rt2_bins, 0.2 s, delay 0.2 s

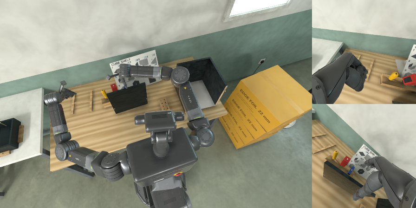R 572 74 1150, 0 0 -100, 99 11 0, 96, tips 15 -12 123, 21 106 124, 4 106 126, -12 107 122, -27 103 103. L 620 426 1087, 20 -51 -84, -85 -51 11, 0, tips 21 -44 80, 18 -47 124, 6 -43 74, -10 -40 66, -22 -39 60. Base. Camera -182 71 2033, 49 -15 -86, -31 -95 -2

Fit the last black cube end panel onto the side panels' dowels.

0 128 128 108 128 128 128 39 128 136 128 128 120 129 128 121 128 128 121 128 128 121 131 128 128 128 128 128 128 255 128 128 128 128 128 128 128 128 128 128 128 128 128 128 128 128 128 128
